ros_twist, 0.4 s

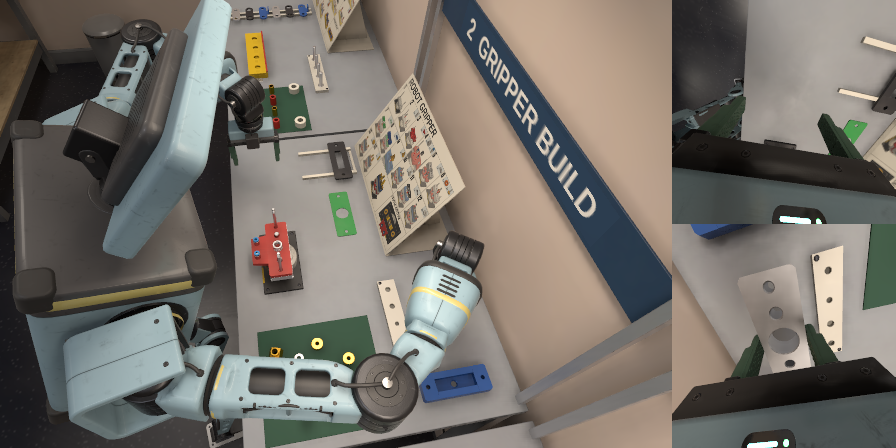R 606 -243 91, 1 0 -100, -97 26 -1, 56. L 358 303 129, 0 0 -100, 97 -25 0, 102. Base. Camera 204 -510 971, 26 51 -82, 91 -41 3

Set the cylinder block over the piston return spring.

right_twist: {linear: {x: -0.185, y: 0.189, z: 0.096}, angular: {x: 0.00, y: 0.00, z: 0.00}}
right_gripper: {position: 0.046}
left_twist: {linear: {x: 0.000, y: 0.000, z: 0.000}, angular: {x: 0.00, y: 0.00, z: 0.00}}
left_gripper: {position: 0.102}
cmd_vel: {linear: {x: 0.000, y: 0.000}, angular: {z: 0.000}}
